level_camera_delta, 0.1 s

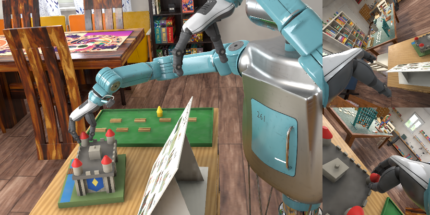R -317 612 1202, -3 100 -4, -99 -4 -12, 21, tips 15 26 124, 24 63 126, 6 61 125. L 67 260 828, 0 100 0, 90 0 44, 96, tips 15 12 123, 21 -106 124, 4 -106 125. Base. Camera 734, -3 40 92, 100 8 0

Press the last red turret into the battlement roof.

R500503500500500500485t500504499i499497499m500499499 L499500500 B500500500
